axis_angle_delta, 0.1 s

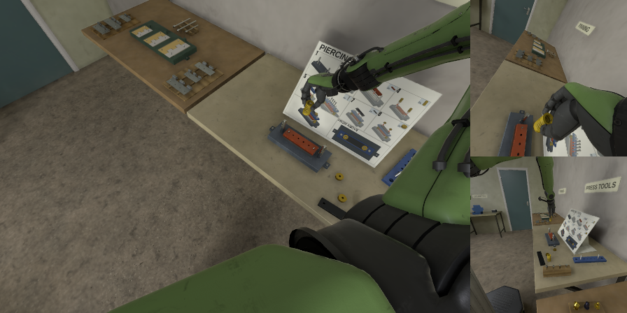R 505 -450 243, 0 2 -100, 100 4 0, 18, tips 15 31 125, 25 64 126, 7 64 125, -10 43 56. Base. Camera 113 -26 773, 48 -19 -86, -37 -93 0

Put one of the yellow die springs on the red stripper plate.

position: 3.9 1.9 2.4; rotation: -0.24 -0.11 -0.96 2.6; gripper: 0.4; thumb: 0.2 1.3 -0.3; index: -0.1 -0.8 -0.2; middle: 0.0 -0.5 -0.2; ring: 0.0 0.0 0.0
base: 0.0 0.0 0.0
